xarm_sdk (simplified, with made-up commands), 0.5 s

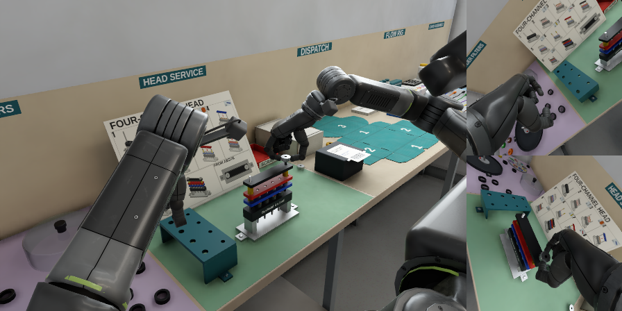R 508 -102 1006, 0 3 -100, 77 64 2, 11, tips 17 29 107, 18 64 108, 6 45 62, -10 43 56, -22 42 51. L 443 268 1053, 0 0 -100, -99 17 0, 16, tips 17 -25 106, 17 -69 107, 6 -43 74, -10 -41 66, -22 -39 60. Base. Camera 3 489 1390, 70 -58 -43, -65 -76 -4
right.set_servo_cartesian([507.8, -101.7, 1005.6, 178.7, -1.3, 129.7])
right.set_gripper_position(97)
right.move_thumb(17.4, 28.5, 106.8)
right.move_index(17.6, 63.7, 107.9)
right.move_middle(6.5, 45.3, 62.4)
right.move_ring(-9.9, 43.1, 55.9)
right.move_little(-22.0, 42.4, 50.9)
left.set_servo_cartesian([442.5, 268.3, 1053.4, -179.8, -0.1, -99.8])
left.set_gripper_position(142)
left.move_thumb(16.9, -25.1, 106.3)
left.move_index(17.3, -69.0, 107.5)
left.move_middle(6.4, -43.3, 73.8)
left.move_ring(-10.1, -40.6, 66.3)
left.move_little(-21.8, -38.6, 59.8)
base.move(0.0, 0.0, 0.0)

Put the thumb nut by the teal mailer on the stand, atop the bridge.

right.set_servo_cartesian([507.6, -102.4, 998.5, 179.9, -1.5, 115.3])
right.set_gripper_position(0)
right.move_thumb(17.2, 32.8, 104.9)
right.move_index(18.8, 57.1, 105.3)
right.move_middle(6.5, 44.5, 63.0)
right.move_ring(-10.1, 42.9, 55.8)
right.move_little(-21.7, 42.4, 50.7)
left.set_gripper_position(143)
left.move_thumb(16.8, -25.4, 106.0)
left.move_index(17.3, -69.2, 107.5)
left.move_middle(6.4, -43.3, 73.9)
left.move_ring(-10.1, -40.6, 66.4)
left.move_little(-21.5, -38.6, 59.8)
